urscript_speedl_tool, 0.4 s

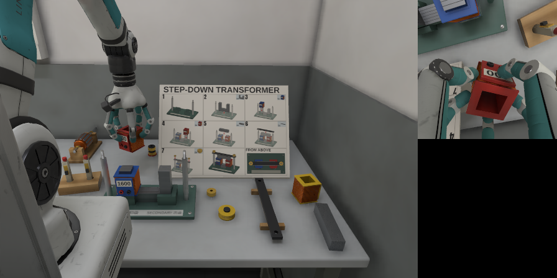R -228 333 727, -1 100 1, -38 -1 93, 54, tips 0 -33 145, 34 -11 146, 22 29 146, -20 30 146, -30 -11 145. Base. Camera 486, 0 43 90, 100 -1 0

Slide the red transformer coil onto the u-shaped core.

speedl(in_tool([-0.079, -0.230, -0.056, -0.02, 0.03, -0.91]), a=5)
rq_move(192)
set_thumb([0.000, 0.000, 0.000])
set_index([-0.001, 0.003, -0.001])
set_middle([0.000, 0.000, 0.000])
set_ring([0.003, -0.002, -0.002])
set_little([0.000, 0.004, 0.002])
set_base([0.000, 0.000, 0.000])
